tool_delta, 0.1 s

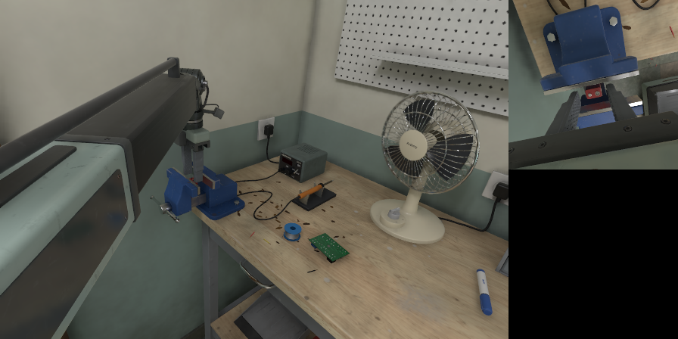R -152 424 771, 0 100 1, 66 0 -75, 44. Camera 550, 3 46 89, 100 -6 0

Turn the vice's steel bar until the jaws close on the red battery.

R500500480
